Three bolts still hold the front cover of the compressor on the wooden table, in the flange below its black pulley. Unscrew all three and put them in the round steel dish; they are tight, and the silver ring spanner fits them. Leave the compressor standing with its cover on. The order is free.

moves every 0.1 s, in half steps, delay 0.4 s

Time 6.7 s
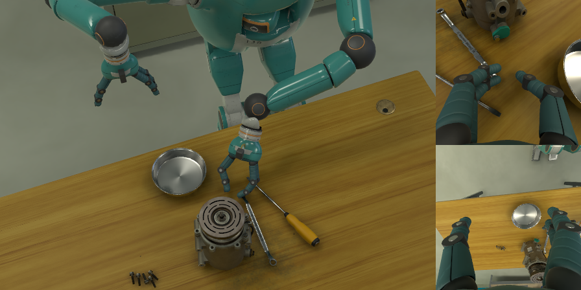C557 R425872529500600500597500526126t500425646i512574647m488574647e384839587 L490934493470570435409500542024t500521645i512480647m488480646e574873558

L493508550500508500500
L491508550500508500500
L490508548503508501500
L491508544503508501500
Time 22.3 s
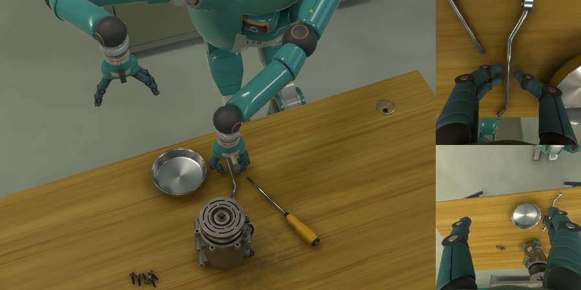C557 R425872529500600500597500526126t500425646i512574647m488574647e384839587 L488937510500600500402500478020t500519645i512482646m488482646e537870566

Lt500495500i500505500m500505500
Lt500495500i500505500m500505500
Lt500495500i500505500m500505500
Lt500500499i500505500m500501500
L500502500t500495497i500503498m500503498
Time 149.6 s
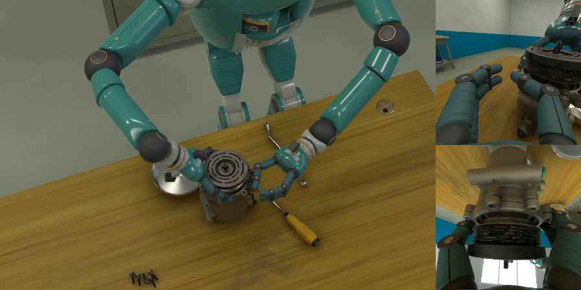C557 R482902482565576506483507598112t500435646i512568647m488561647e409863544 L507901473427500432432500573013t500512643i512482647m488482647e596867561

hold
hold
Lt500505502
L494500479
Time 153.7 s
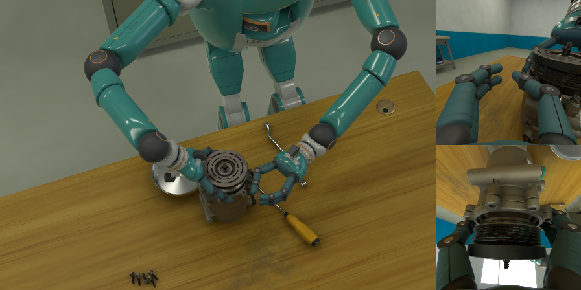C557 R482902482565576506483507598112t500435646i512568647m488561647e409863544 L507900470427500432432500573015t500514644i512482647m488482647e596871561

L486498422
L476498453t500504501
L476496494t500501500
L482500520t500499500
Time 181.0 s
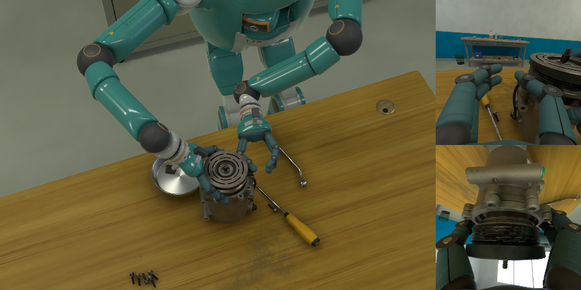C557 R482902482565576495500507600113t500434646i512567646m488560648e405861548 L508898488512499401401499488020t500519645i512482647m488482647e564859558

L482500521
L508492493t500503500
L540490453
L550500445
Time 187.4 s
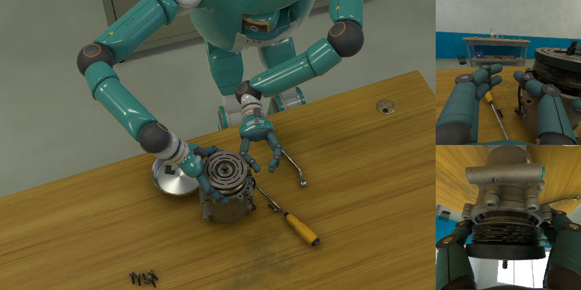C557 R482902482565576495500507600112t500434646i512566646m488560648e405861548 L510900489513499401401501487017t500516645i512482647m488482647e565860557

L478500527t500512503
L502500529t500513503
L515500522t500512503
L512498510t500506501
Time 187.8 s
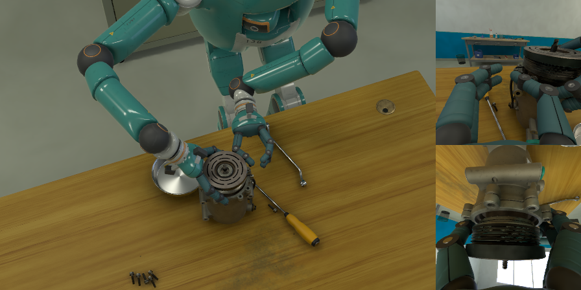C557 R482902482565576495500507600112t500434646i512566646m488560648e405862548 L505900494512500401401501488013t500512643i512482647m488482647e561861558

Lt500498500
L501500502t500495499
Lt500495499
hold
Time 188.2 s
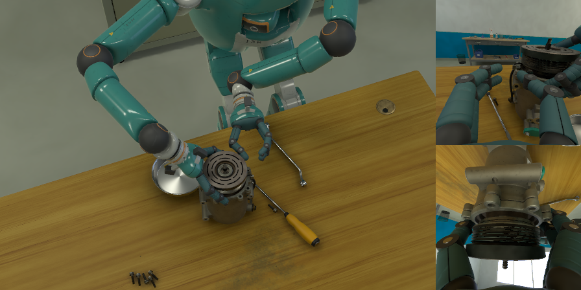C557 R482902482565575495500507600112t500434646i512566646m488560648e405862548 L505900499513500401401501487025t500524646i512482647m488482647e560860558

L505500496
L527498464497500497500t500499500
L547494436492500495500
L526494443494502496500
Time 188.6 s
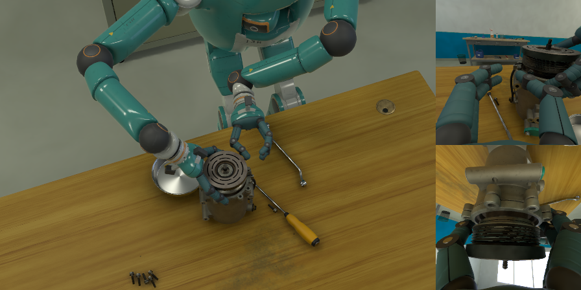C557 R482902482565575495500507600112t500434646i512566646m488560648e405862548 L505900499513499401401501487022t500520646i512482647m488482647e560860558

L493498470
L478500498
L471500509
L463500516500498500500t500505501
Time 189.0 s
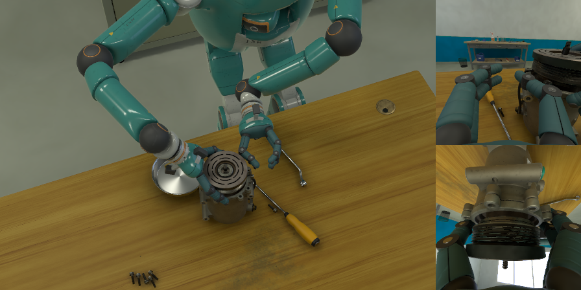C557 R482902482565575495500507600112t500434646i512566646m488560648e405862548 L511900490513496401401503487021t500519646i512482647m488482647e564859557

L460500524t500508502
L462500523t500511502
Rt500531502i500487503m500478501 L468502523t500513503
L488500526t500515503
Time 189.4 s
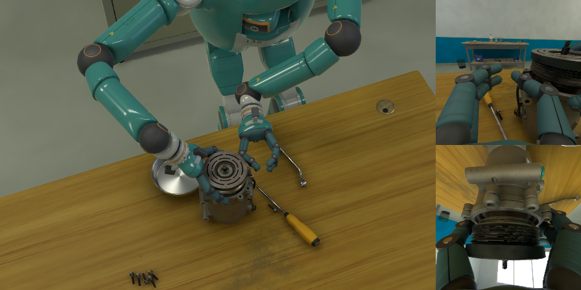C557 R482902482565576495500507600112t500434646i512566646m488559648e405862548 L508900490511496401401503489014t500512644i512482647m488482647e563860558

L512500521t500516504
L539496485t500513503
L553494448
L528496449t500497500
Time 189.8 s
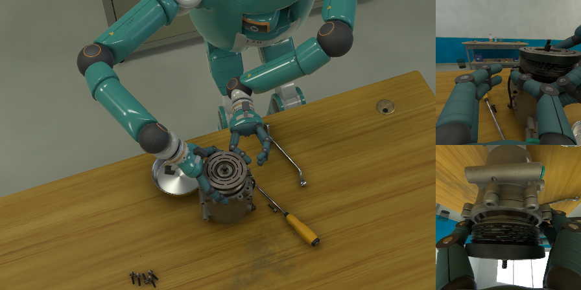C557 R482902482565575495500507600111t500434646i512565647m488559648e405862548 L503900495512496401401503488014t500513644i512482647m488482647e558861558

L494498472t500493499
L476500498t500493499
L471500509t500497499
L466500517
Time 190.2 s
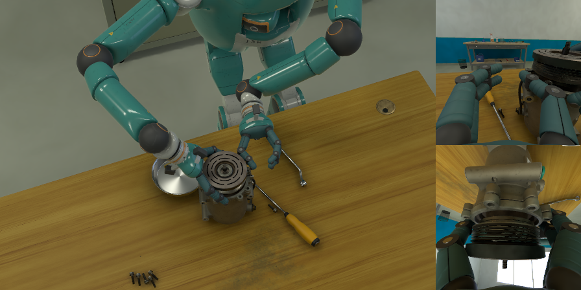C557 R482902482565575495500507600112t500434646i512566647m488560648e405862548 L511899490512495401401503487029t500528647i512482647m488482647e564859557

L462502523t500505500
L462502525t500508501
L469502524t500510502
L491502527t500513503
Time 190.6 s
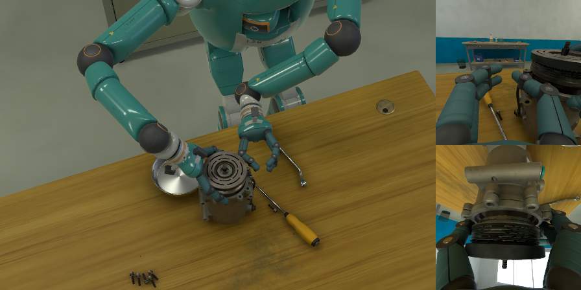C557 R482902482565576495500507600111t500434646i512565647m488559648e405862548 L508899490511496401401503488014t500513645i512482647m488482647e563860558

L517502522t500513504
L541498485t500511503
L554494450t500502501
L529496451t500496500
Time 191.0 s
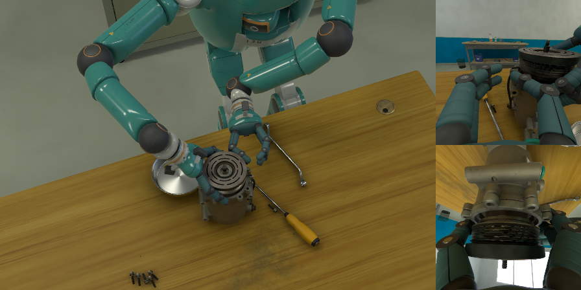C557 R482902482565575495500507600111t500434646i512565647m488559648e405862548 L503900495512496401401503488014t500513643i512482647m488482647e558861558

L494498472t500495499
L478500498t500496499
L473500508
L466500517
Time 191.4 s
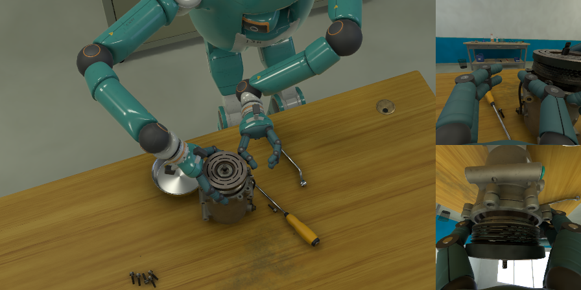C557 R482902482565576495500507600112t500434646i512566647m488559648e405862548 L511899490513495401401503487026t500524647i512482647m488482647e564859557

L460500524t500506501
L462500525t500508502
L469500524t500511503
L490500525t500513504
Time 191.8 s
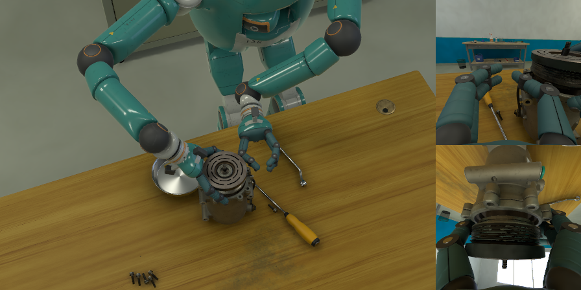C557 R482902482565576495500507600111t500434646i512565647m488559648e405862548 L508899490512496401401503488015t500513644i512482647m488482647e563860558

L514500520t500514504
L541498485t500511502
L554494450t500503500
L529496451t500496499
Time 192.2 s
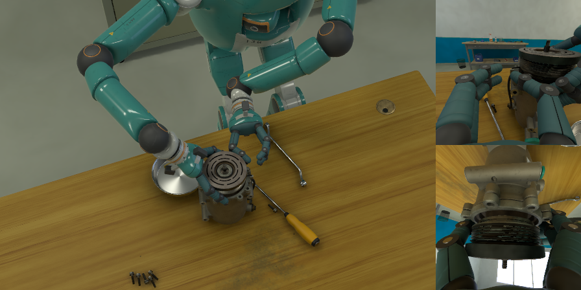C557 R482902482565576495500507600111t500434646i512565647m488559648e405862548 L503900495512496401401503488014t500513644i512482647m488482647e558861558

L492498473t500494499
L477500496
L473500508
L468500516
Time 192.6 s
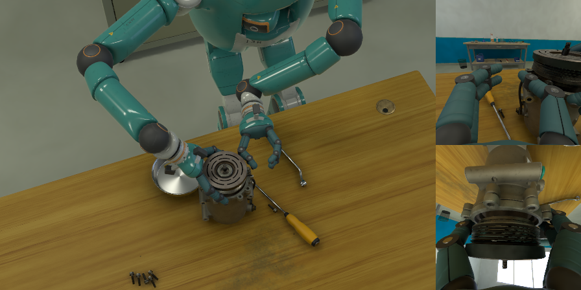C557 R482902482565575495500507600112t500434646i512565647m488559648e405862548 L511899490513495401401503487026t500525647i512482647m488482647e564859557

L463502522
L464502524t500507502
L469502524t500510502
L489502528t500512503
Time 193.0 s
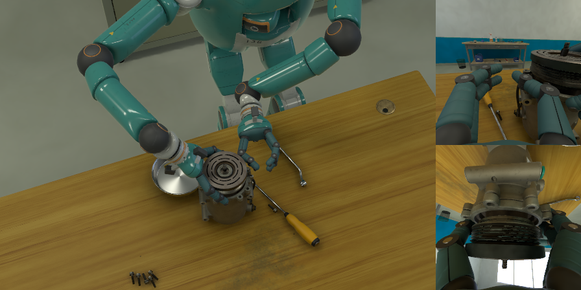C557 R482902482565576495500507600111t500434646i512565647m488559648e405862548 L508899490511496401401503489015t500514644i512482647m488482647e563860558

L510502528t500513503
L515502518t500510502
Lt500502500
Lt500496500
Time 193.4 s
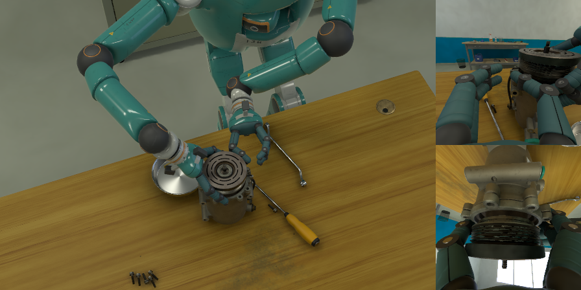C557 R482902482565575495500507600111t500434646i512565647m488559648e405862548 L503899495512496401401503488015t500513644i512482647m488482647e558861558

Lt500495499
L505498496499500498500
L526494467497500497500
L544492441494498496500t500499500
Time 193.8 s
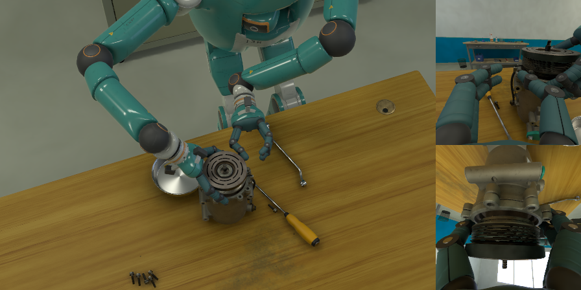C557 R482902482565575495500507600111t500434646i512565647m488559648e405862548 L505900498512496401401503488025t500524646i512482647m488482647e560860558

L525494448
L491498471
L475502495500502500500
L470502505
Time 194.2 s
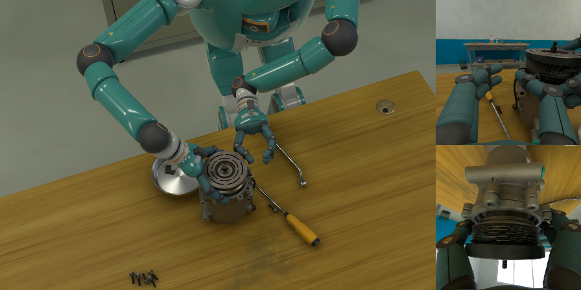C557 R482902482565575494501507600111t500434646i512565647m488559648e405861548 L508899493513494401401505487021t500520645i512482647m488482647e561860558

L465502515t500506501
L461502521t500509502
L462502523t500511502
L466502523t500514503
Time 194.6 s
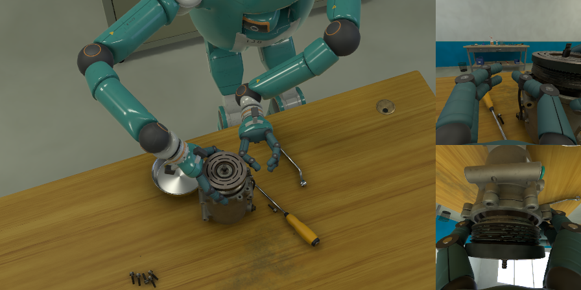C557 R482902482565576494501507600111t500434646i512565647m488559648e405862548 L509899489512492401401505488014t500513644i512482647m488482647e562860558

L488502526t500516504
L515500522t500517504
L539496485t500514503
L551492449t500507501
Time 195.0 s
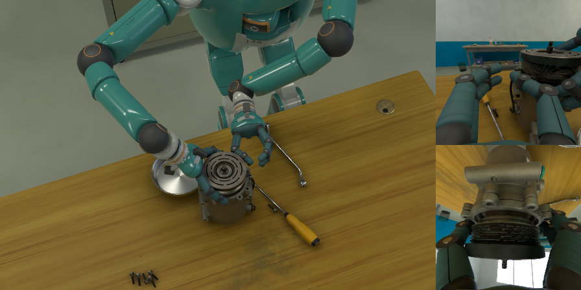C557 R482902482565576495500507600111t500434646i512565647m488559648e405862548 L503899494511493401401506488012t500511643i512482647m488482647e558861558

L528492449t500495499
L493496470t500493499
L475500495t500493499
L470502505
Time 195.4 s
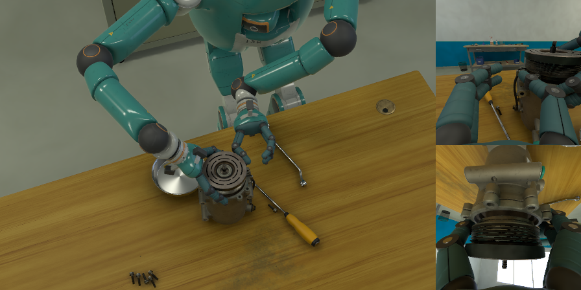C557 R482902482565575495500507600111t500434646i512565647m488559648e405862548 L508899493512492401401505487028t500527647i512482647m488482647e561860558

L465502515
L460504524t500507502
L460504525t500510502
L469504524t500512503
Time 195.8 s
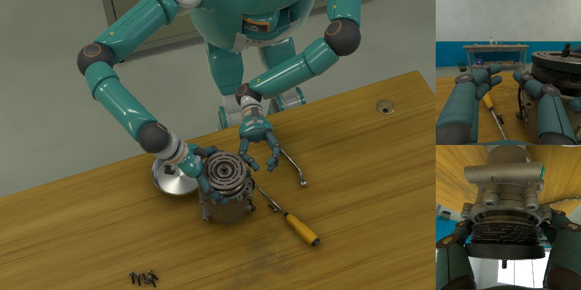C557 R482902482565576494501507600111t500434646i512565647m488559648e405862548 L509898489511493401401506488016t500514645i512482647m488482647e563860558

L491504527t500514503
L517502522t500515503
L541498485t500512503
L554492450t500504501
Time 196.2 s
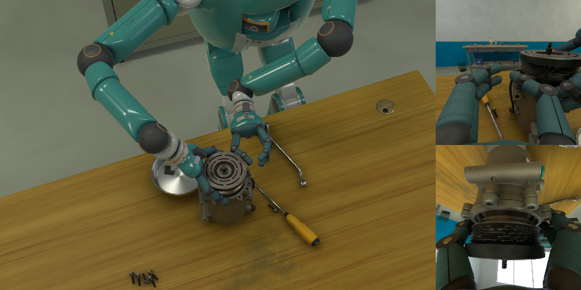C557 R482902482565576495500507600111t500434646i512565647m488559648e405862548 L503899494511492401401505488012t500511643i512482647m488482647e558861558

L529494451t500496500
L491498471t500494499
L473502497t500495499
L469502507t500500499
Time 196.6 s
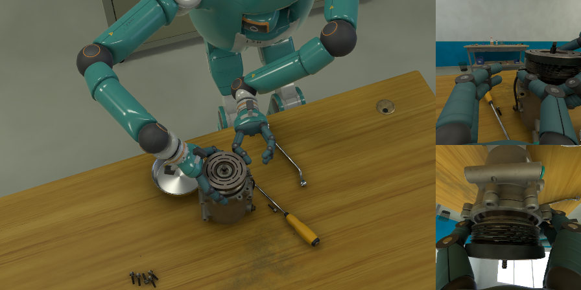C557 R482902482565575495500507600111t500434646i512565647m488559648e405862548 L508899493512492401401505487027t500526647i512482647m488482647e561860558

L463502516
L460502524t500507501
L460502524t500510503
L467502525t500513504
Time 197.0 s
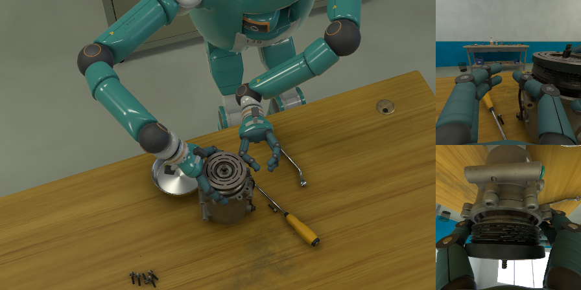C557 R482902482565576495501507600111t500434646i512565647m488559648e405862548 L509898489512492401401505488015t500514645i512482647m488482647e563860558

L489502528t500515504
L515500522t500516504
L542496487t500513503
L554492450t500505501
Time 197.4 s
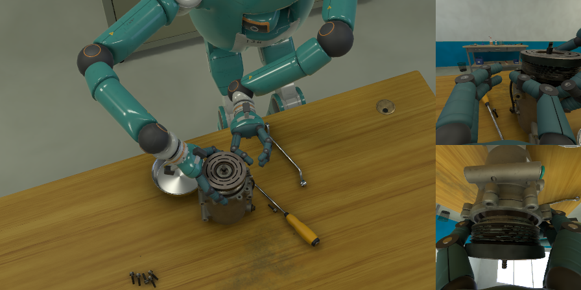C557 R482902482565576495500507600111t500434646i512565647m488559648e405862548 L503899493512492401401506488011t500510642i512482647m488482647e558861558

L528494449t500496499
L491498471t500493499
L475500496t500494499
L470500507
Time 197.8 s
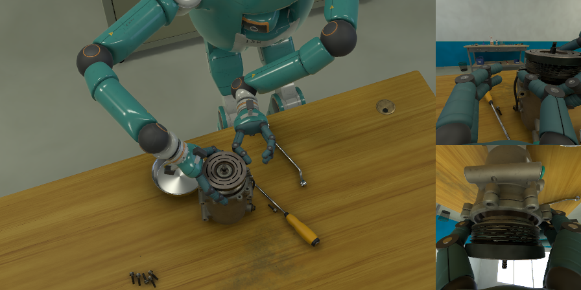C557 R482902482565575495500507600111t500434646i512565647m488559648e405862548 L508898493512492401401505487027t500526647i512482647m488482647e561860558

L467502514
L462504523t500507501
L462504523t500510502
L467504525t500512503
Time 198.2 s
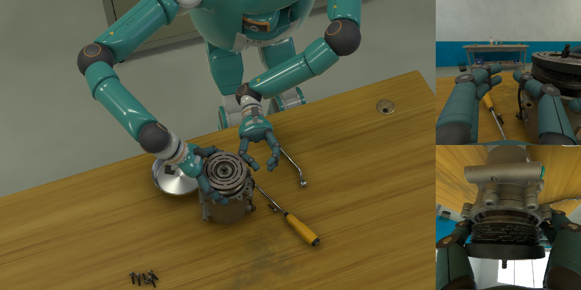C557 R482902482565576494501507600111t500434646i512565647m488559648e405862548 L509898489511493401401506488016t500514645i512482647m488482647e563860558

L489504528t500514504
L512504527t500515504
L515502518t500512503
Lt500504501
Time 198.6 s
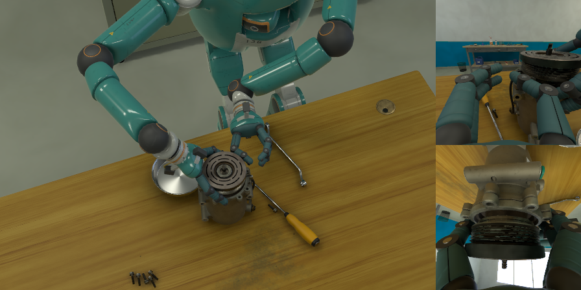C557 R482902482565576495500507600111t500434646i512565647m488559648e405862548 L503898493512492401401505488012t500511643i512482647m488482647e559861558

Lt500497499
Lt500495499
L506498498t500495499
L532492471494498496500
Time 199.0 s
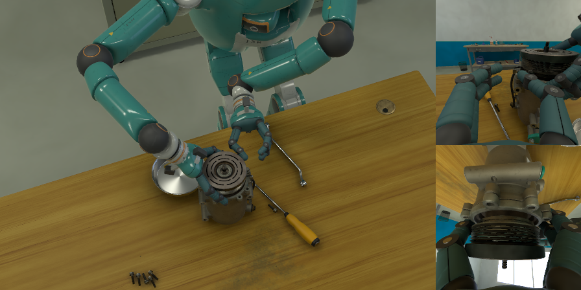C557 R482902482565575495500507600111t500434646i512565647m488559648e405862548 L504899498512493401401505488026t500525647i512482647m488482647e559861558

L552488444491498493500
L528490449
L491496471
L475502496
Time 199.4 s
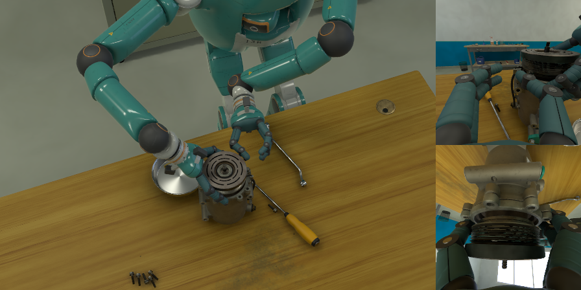C557 R482902482565575495501507600111t500434646i512565647m488559648e405862548 L505899497512492401401506487022t500520646i512482647m488482647e559861558

L473504508
L468506516t500505501e468504506
L462508523t500507501
L462508525t500510502
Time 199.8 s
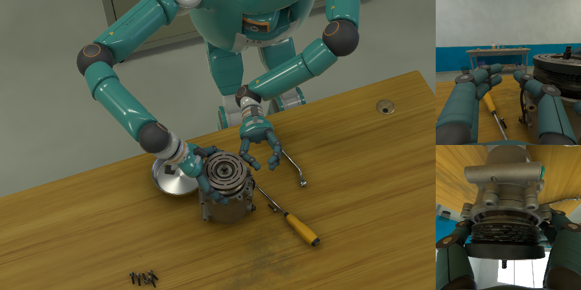C557 R482902482565576494501507600111t500434646i512565647m488559648e405862548 L510897489513488402401508486017t500516645i512482647m488482647e562860558

L470508524t500512503
Ri500489503m500480502 L493506526t500514503
L517502522t500514503
L542494487t500511502
